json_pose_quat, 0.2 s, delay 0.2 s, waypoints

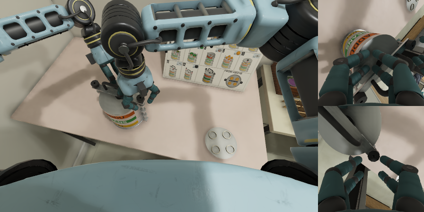R 324 59 214, 0 0 -100, 49 -87 0, 34, tips 18 -25 131, 19 25 131, -19 24 131, -19 -24 131. L 420 149 175, -41 -32 -85, -68 -51 52, 4, tips 19 10 131, 19 -10 131, -19 -10 131, -19 10 131. Base. Head 0 63. Camera 116 1 575, 45 0 -89, 0 -100 0
{"right": {"position": [0.324, 0.059, 0.214], "rotation": [0.001, 0.968, 0.251, -0.002], "gripper": 0.034, "thumb": [0.018, -0.025, 0.131], "index": [0.019, 0.025, 0.131], "middle": [-0.019, 0.024, 0.131], "ring": [-0.019, -0.024, 0.131]}, "left": {"position": [0.420, 0.149, 0.175], "rotation": [0.243, 0.861, -0.430, -0.119], "gripper": 0.004, "thumb": [0.019, 0.010, 0.131], "index": [0.019, -0.010, 0.131], "middle": [-0.019, -0.010, 0.131], "ring": [-0.019, 0.010, 0.131]}, "base": [0.000, 0.000, 0.000], "head": [0.000, 1.098]}

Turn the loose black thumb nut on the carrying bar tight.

{"right": {"position": [0.342, 0.053, 0.216], "rotation": [0.001, 0.720, 0.693, -0.002], "gripper": 0.033, "thumb": [0.018, -0.025, 0.130], "middle": [-0.019, 0.025, 0.131], "ring": [-0.019, -0.025, 0.131]}, "left": {"position": [0.420, 0.150, 0.171], "rotation": [0.244, 0.861, -0.429, -0.120], "gripper": 0.007, "thumb": [0.018, 0.010, 0.131], "index": [0.019, -0.013, 0.131], "middle": [-0.019, -0.021, 0.135]}, "base": [0.000, 0.000, 0.001], "head": [-0.001, 1.095]}
